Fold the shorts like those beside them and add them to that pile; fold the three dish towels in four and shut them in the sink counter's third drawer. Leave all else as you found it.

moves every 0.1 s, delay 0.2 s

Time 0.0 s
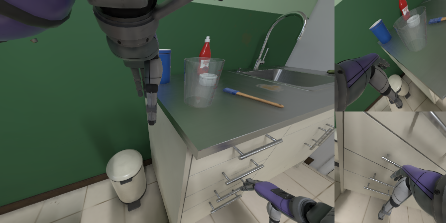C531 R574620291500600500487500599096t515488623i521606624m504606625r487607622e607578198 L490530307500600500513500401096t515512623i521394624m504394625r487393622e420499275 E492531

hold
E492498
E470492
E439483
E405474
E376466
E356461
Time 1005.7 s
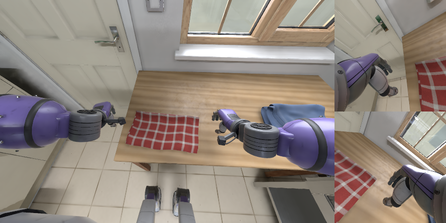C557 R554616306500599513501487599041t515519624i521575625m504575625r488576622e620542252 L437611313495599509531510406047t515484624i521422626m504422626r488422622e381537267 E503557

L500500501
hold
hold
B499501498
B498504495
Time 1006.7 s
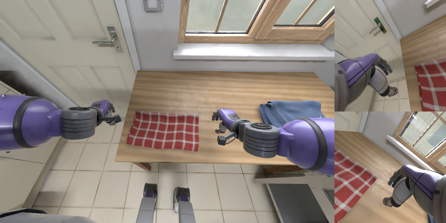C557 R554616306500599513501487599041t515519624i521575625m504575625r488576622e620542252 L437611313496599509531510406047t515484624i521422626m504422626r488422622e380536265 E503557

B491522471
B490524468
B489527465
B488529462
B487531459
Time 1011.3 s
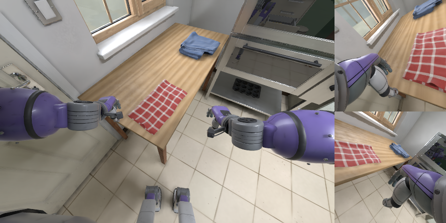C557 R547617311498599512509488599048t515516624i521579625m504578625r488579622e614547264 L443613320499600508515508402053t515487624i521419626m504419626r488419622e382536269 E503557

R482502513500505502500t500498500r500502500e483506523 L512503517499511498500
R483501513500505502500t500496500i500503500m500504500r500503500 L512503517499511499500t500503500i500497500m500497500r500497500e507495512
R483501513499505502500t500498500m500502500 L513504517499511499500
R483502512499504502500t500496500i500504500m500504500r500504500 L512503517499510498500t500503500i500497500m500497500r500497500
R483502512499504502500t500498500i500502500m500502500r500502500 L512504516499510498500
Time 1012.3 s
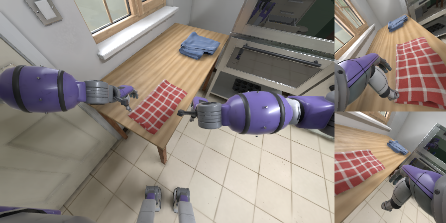C557 R527619326494599510527492596066t515507624i521587625m504588625r487588622e595554283 L457617339507600501474503403069t515495624i521411626m504411626r488411622e390533282 E503557

R482502513500505502500t500498500i500502500m500502500r500502500 L512503517499511499500t500502500
R483501513500504502500t500496500i500504500m500504500r500504500 L512503517499511499500t500503500i500497500m500497500r500497500e514497515
R483501512500504502500i500502500m500502500r500502500 L512503517499511498500t500503500r500497500e515499514
R483501512500505502500t500496500i500504500m500504500r500504500 L513504517499510498500t500503500i500497500m501497500r500497500e517499515
R482501513500505502500i500502500m500502500r500502500 L513503517499510499500t500503500i500497500m501497500r500497500e519497516
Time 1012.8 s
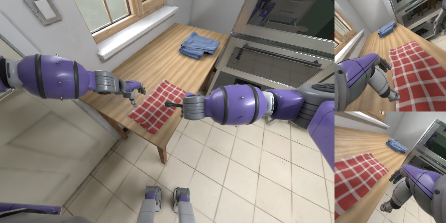C557 R519619332491599510535494594075t515502624i521592625m504592625r487593622e586556289 L463619347509600498458502409077t515499624i521407626m503407626r488407622e397531290 E503557

R483502512499505501500t500497500i500503500m500504500r500503500 L512505516498511499500t500503500i500497500m500497500r500497500e521496517
R483501513499505501500r500502500 L512503518499511499500i500497500m500497500e523496517
R483501513500504502500t500497500i500504500m500504500r500504500 L512503519500510499500t500502500m500497500r500497500e518506512
R483501513500504502500m500502500 L512503519500510499500t500503500i500497500m500497500r500497500
R483501512500505502500t500496500i500503500m500503500r500503500 L512504517499510498500m500497500r500497500
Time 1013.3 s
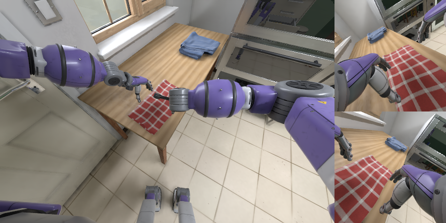C557 R509620339490599509543496590084t515498624i521596625m504597625r487597622e575559294 L469621356510599494441501419086t515503624i521403626m504403626r487403622e408531298 E503557

R483502511499505502500 L512504515499510498500
R489507507 L508507509499507499500
R496511504 L504510503
R499513502 L501512500
R499513501501500500500 L501513499
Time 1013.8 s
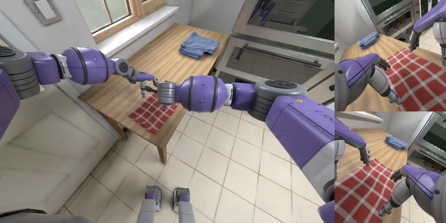C557 R502622344487599509549499587092t515493624i522600625m504600625r487600622e567561296 L475623364511599490429501429091t515506624i522400626m504400626r487399622e413543299 E503557

R498513501 L502512499
R499514501e496503500 L502512500
R499513501 L501512500
R498512501 L501513499
R498513501 L502512500
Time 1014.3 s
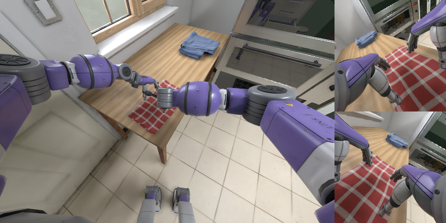C557 R501630345487599510549498587092t515493624i522600625m504600625r487600622e564564295 L476631363511599490429501429091t515506624i522400626m504400626r487399622e415548299 E503557

R499512501 L502512500
R500508500 L501507500
R500503500
L499500500
hold
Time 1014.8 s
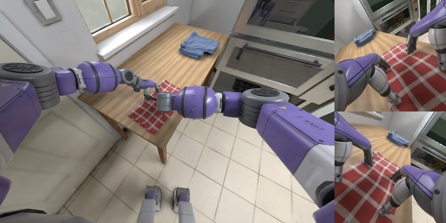C557 R501635345487599510549498587092t515493624i522600625m504600625r487600622e563566294 L476635363511599490429501429091t515506624i522400626m504400626r487399622e417551299 E503557

hold
R499501500 L500501501
R499503500 L501502501501500499500
R499502500501500499500
L500500500500500500500
R500500500
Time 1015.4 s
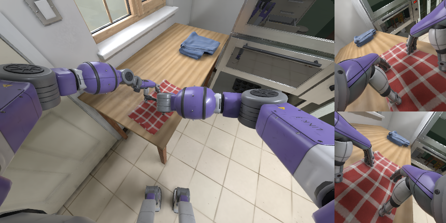C557 R500635345487599510549498587092t515493624i522600625m504600625r487600622e562567294 L476636363512599491429502429091t515506624i522400626m504400626r487399622e417552299 E503557

hold
hold
R500501500 L500501500
hold
L500501500
hold
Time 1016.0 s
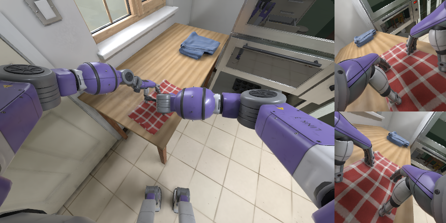C557 R500636345488599511549497587092t515493624i522600625m504600625r487600622e562567294 L476636363512599491429502429091t515506624i522400626m504400626r487399622e417552299 E503557

hold
R500501500 L500501500
R500502500
L500501500
hold
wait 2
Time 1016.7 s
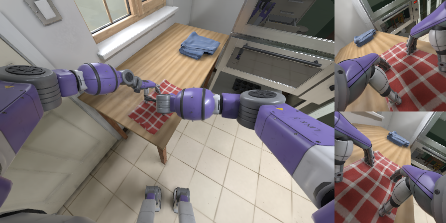C557 R500636345488599511549497587092t515493624i522600625m504600625r487600622e562567294 L476636363512599491429502429091t515506624i522400626m504400626r487399622e417552299 E503557

R500501500 L500501500
hold
R500501500 L500501500
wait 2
R500501500 L500501500
Rt500501500 L500502500
R500501500
hold
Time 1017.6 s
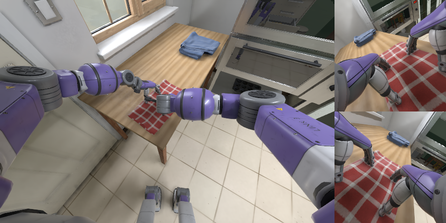C557 R500637345488599511549497587092t515493624i522600625m504600625r487600622e562567294 L476637363512599491429502429091t515506624i522400626m504400626r487399622e417553299 E503557

hold
R500502500 L500501500
L500502500
R500502500 Lm500501500
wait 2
R500503500 L500502500
L500503500m499500500
hold
Rt500502500
Rm501499500
hold
R500503501t500502501 Lt501499501
Rm500499501 L499504500
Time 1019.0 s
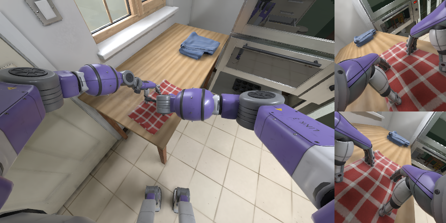C557 R500637345488599511549497587092t515493624i522600625m504600625r487600622e562568294 L477637364512599491429502429092t515507624i522400626m504400625r487399622e418553299 E503557

R500503500
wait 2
Lt500498500i499501500m500502500r500504500
Lt500494502i499504501m500503501r500506500
Lt500492502i500505501m500504501
Lt500493501i500503500r500503500
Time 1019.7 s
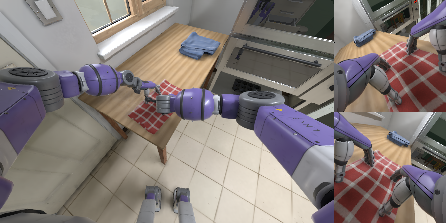C557 R500637345488599511549497587092t515493624i522600625m504600625r487600622e562568294 L476637364512599491429502429091t515506625i521401626m504400625r488401622e418554299 E503557

Rm499499500 Li500501500
L500505499t500494501i500501500r500501500
Rt500503500i499498500m500498500r500499500 Lt500492501i500502500m500505500r500501500
Rt500507501i499495501r500494500 Lt500488501i500505500m500506500
Rt500514502i499492501m500496500 Lr500501500
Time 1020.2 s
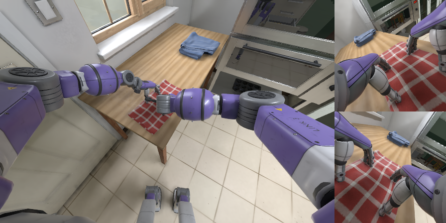C557 R500637345488599511549497587091t515493624i521599625m504600625r487600622e562568294 L476637364512599491429502429084t515503625i521406626m504401625r488406622e418553299 E503557

Rt500517502i500491501m500494500r500495500 Lm500505500r500502500
Rt500518502i500492501m500494501 Lt499493500r500503500
Rt500517500i500493500m500494500r500498500 Lt499495500r500503500
Rt500516500i500494500m500494500r500497500 Lt499493500i500502500m500504500r500503500
Rt500514499i500495500 Lt500489500i500504500m500505500
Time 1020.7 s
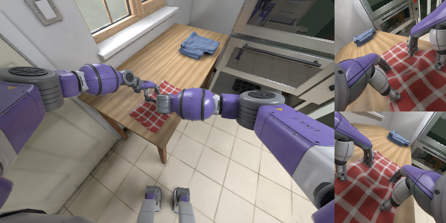C557 R500637345487599510549497587066t516509626i521586627m504594625r487593622e562568294 L476637364511599490429501429075t516498625i521410626m504406625r488409622e418553299 E503557

Rt499511498i500495499m500494500r500495500 Lt500484500i500506500m500506500r500502500
Rt499505499i500498499r500494500 Lt500480499i500508499m500507500r500503500
Rt499501499i500499499m500495500r500494500 L501505500501500499500t500481499i500508499m500507500r500504500
Rt499495500i500503500m500498500r500498500 Lt499487498i500506499m499507500r500507500
Rt499490500i500506500m500501500r500503500 Li500506499m499509500r500511500
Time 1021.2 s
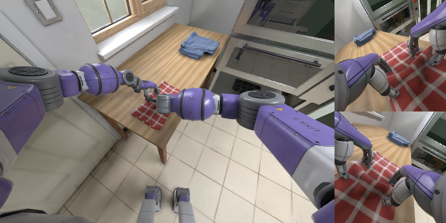C557 R500637345488599511549497587052t517518625i521581626m504588625r487586622e562568294 L476637364511599490429501429054t517485625i521419626m505413625r488413622e418553299 E503557

Rt498486500i500508500m499503501r500505500 Lt499496499m500509500r500511500
Rt498486500i500507500 Lt499500500i500503500r500509500
Rt498487499 Lm500505500r500506500
Rt498491499m499502500 Lt499502501m500504501r500504500
Rt499494499m499503500 Lr500503500
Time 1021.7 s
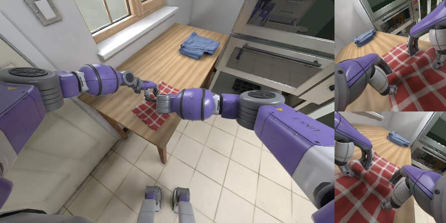C557 R500637345488599511549497587070t515505625i521590626m504589625r487590622e562568294 L477637364512599491429503429040t516479624i521425625m505423624r488426622e418554299 E503557

Lr500503500
Rt500503500i500498499m500499500r500499500
Rt500508501i500498500m500498500r500495500 Lt499505500i500497500m499498500r499496500
Rt501518500i500493500m500495500 Lt499511500i500491500m499491500r499488500
Rt501527499i500489500m500492500r500495500 L498505499t499515500i500487500m500487500r500487500
Rt501521499m500492500r500496500 Lt499515500m500488500r500487500
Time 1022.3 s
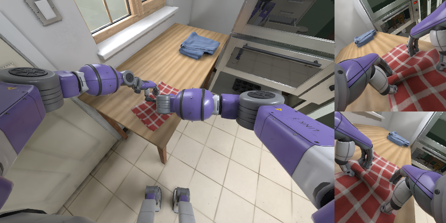C557 R500637345488599511549496587072t515502624i521588625m504589625r487588622e562568294 L477637364512599492429503429041t516480624i521424625m504424625r488427622e418554299 E503557

Rt500511499i500493500m500491500r500492500 Lt499514500m500491500r500492500
Ri500495500m500490500r500490500 Lt499511500m500494500
Rt499499500r500490500 Lt499509500
Rm499494500r500492500 Lt499507500
Rt499498501m499496501 Lr500499500
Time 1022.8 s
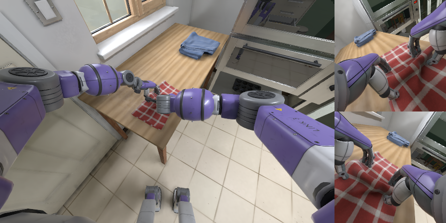C557 R500637345488599511549496587037t516524623i521575625m505577625r487575622e562568294 L477637364512599491429502429070t516496624i521412625m504410625r487412622e418553299 E503557

Rt499498501 Lt499498500i500502500m499502500r500501500
Rt499494501i500503500m500501501r500503500 Lt500493500i500505500r500505500
Rt499488500i500508500m500507500r500511500 Lt500480500i500511500m500505500
Rt500485500i500511500m500511500r500515500 Lt501469498i500516499m500509500r500505500
Rt500486500m500511500 Lt501470497i500514499m500510500r500505500
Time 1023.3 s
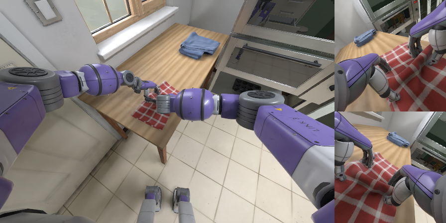C557 R500637345488599511549496587042t515520624i521578625m504577625r487575622e562568294 L476637364512599491429502429066t516496624i521417625m504411625r488415622e418553299 E503557

Rt500489500m499509500r500508499 Lt500481497i500510499m500509500r500508500
Rt499491500r500505499 Lt500495499i500506500m500510500r500512500
Rt499493500m499504501r500501500 Lt499503501m500509500r500512500
Lt499505501i500501500r500509500
Rt499498500i500499500 Lt499505501m499504500r500507500
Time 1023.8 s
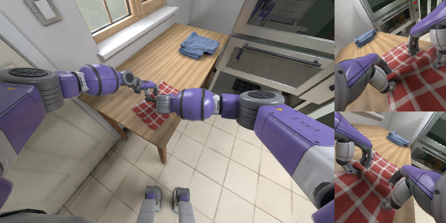C557 R500637345488599511549497587065t516506624i521586625m504587625r487588621e562568294 L477637364512599492429503429025t516468622i521433624m505423624r488426622e417554299 E503557

Rt499502500m500501500r500495500 Lt500505501i500498501m499501501r500502500
R500504500500500500500t500513500i500494500m500497500r500494500 Lt500510502i500491502m500496501r500493500
Rt501524498i500488499m500494499 Lt500516501i500485501m500490501r500489500
R501504500t501531496i500485498m500491499r500497500 Lt499517501i500485500m500489501r500488500
Rt500522497i500488499m500490500r500494500 Lt499517500m500490500r500488500
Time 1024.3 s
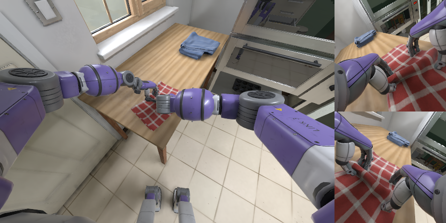C557 R500637345488599511549496587061t516509624i521582625m504587625r488583622e562568294 L477637364513599492429503429033t516475624i521428626m504426625r488429622e417554299 E503557

Rt500508499m500490500r500491500 Lt499514500m500493500r500493500
Rt499498501m500491500r500490500 Lt499512500m499495500
Rt499495501r500491500 Lt499507500i500502500m499499500r500501500
Rt499494502i500501501m500497501r500496500 Lt499499500i500501500m499499500r500503500
Rt500489502i500507501m500502501r500505500 Lt500489500i500504500m500502500r500505500
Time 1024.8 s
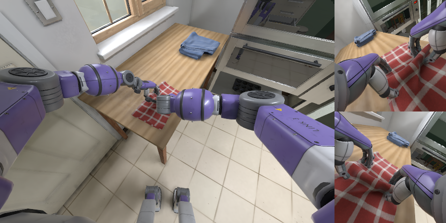C557 R500637346488599512549496587025t516532622i521568624m504575624r488572622e562568294 L477637364512599491429502429062t516492624i521416625m504414625r488416622e418554299 E503557

Rt500484502i500512501m499507501r500512500 Lt500482499i500507500m500504500
Rt500484501i500512501m499508501r500512500 Lt501476498i500510499m500506500
Rt499485500i500508500m499508500r500509500 Lt500481498m500506500r500503500
Rt499487500m500506501r500503500 Lt500491499m500506500r500505500
Rt498490500m500505501 Lt499500500i500502500m500506500r500507500
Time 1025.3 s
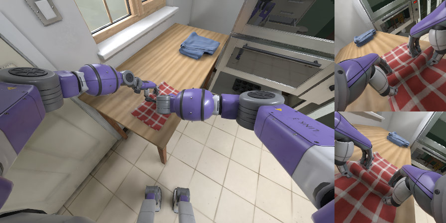C557 R500637345488599511549496587047t516518624i521580626m504579625r488581621e562568294 L477637364512599491429502429038t516474623i521425625m504417625r488420622e418554299 E503557

Rt498492500m500504501 Lt499504501
Rt498497500i500499500m500503501 Lt499504501i500500501r500505500
Rt499505500i500498500m500500501r500495500 L499504499499500500500t500505501i500498500r499502500
Rt500515499i500493500m500496500r500494500 Lt500509502i500496501m499500501r499497500
Rt501525497i500489499m500494499 Lt500513502i500493501m499497501r500493500
